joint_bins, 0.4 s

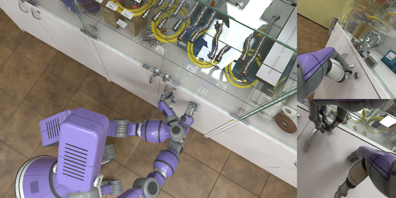R joints 84 -7 -83 30 -141 -26 -156, 640 202 204, 41 63 -65, 50 44 74, 96, tips 15 -12 123, 21 106 124, 4 107 125, -12 106 121. L joints 63 0 -21 76 115 114 -22, 564 293 310, 56 71 -42, 78 -63 -3, 1, tips 15 -39 124, 21 -55 125, 4 -55 125, -13 -49 121. Torso joints 277. Camera 360 -31 1678, 6 23 -97, 97 -25 0

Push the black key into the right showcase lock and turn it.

128 128 128 128 128 128 128 255 128 128 128 128 128 128 128 128 128 128 128 128 126 128 127 131 127 129 127 1 128 128 128 128 128 128 128 128 128 128 128 128 128
